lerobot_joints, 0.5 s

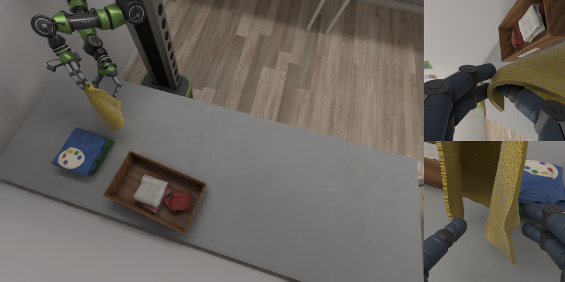R joints -39 -10 87 50 -20 44, 494 71 979, 89 17 -42, 26 -95 16, 56, tips 0 -37 146, 12 36 147, -12 36 146. L joints -37 11 98 -33 -104 77, 560 98 1149, 61 73 -31, -20 -24 -95, 0, tips 0 9 146, 12 -7 147, -12 -7 148. Torso joints 832. Base. Camera 887 732 1835, -33 -9 -94, -28 96 1
{"right_j1.pos": -38.7, "right_j2.pos": -10.0, "right_j3.pos": 87.0, "right_j4.pos": 50.2, "right_j5.pos": -19.9, "right_j6.pos": 43.9, "right_grip.pos": 44, "right_thumb_x.pos": 0.0, "right_thumb_y.pos": -37.2, "right_thumb_z.pos": 145.5, "right_index_x.pos": 11.5, "right_index_y.pos": 36.0, "right_index_z.pos": 146.6, "right_middle_x.pos": -11.5, "right_middle_y.pos": 35.8, "right_middle_z.pos": 146.4, "left_j1.pos": -37.0, "left_j2.pos": 11.1, "left_j3.pos": 97.5, "left_j4.pos": -32.9, "left_j5.pos": -104.0, "left_j6.pos": 77.5, "left_grip.pos": 0, "left_thumb_x.pos": 0.0, "left_thumb_y.pos": 9.0, "left_thumb_z.pos": 146.2, "left_index_x.pos": 11.5, "left_index_y.pos": -7.3, "left_index_z.pos": 147.2, "left_middle_x.pos": -11.5, "left_middle_y.pos": -7.2, "left_middle_z.pos": 147.7, "t1.pos": 831.9, "forward.pos": 0.0, "left.pos": 0.0, "turn_left.pos": 0.0}

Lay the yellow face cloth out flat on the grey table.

{"right_j1.pos": -39.6, "right_j2.pos": -10.5, "right_j3.pos": 85.5, "right_j4.pos": 53.5, "right_j5.pos": -17.9, "right_j6.pos": 40.6, "right_grip.pos": 44, "right_thumb_x.pos": 0.0, "right_thumb_y.pos": -37.6, "right_thumb_z.pos": 145.2, "right_index_x.pos": 11.5, "right_index_y.pos": 36.5, "right_index_z.pos": 146.3, "right_middle_x.pos": -11.5, "right_middle_y.pos": 36.1, "right_middle_z.pos": 146.5, "left_j1.pos": -37.0, "left_j2.pos": 11.1, "left_j3.pos": 97.6, "left_j4.pos": -32.9, "left_j5.pos": -104.0, "left_j6.pos": 77.5, "left_grip.pos": 0, "left_thumb_x.pos": 0.0, "left_thumb_y.pos": -10.2, "left_thumb_z.pos": 136.8, "left_index_x.pos": 11.5, "left_index_y.pos": 8.5, "left_index_z.pos": 140.0, "left_middle_x.pos": -11.5, "left_middle_y.pos": 7.2, "left_middle_z.pos": 141.3, "t1.pos": 831.9, "forward.pos": -0.1, "left.pos": 0.0, "turn_left.pos": 0.0}
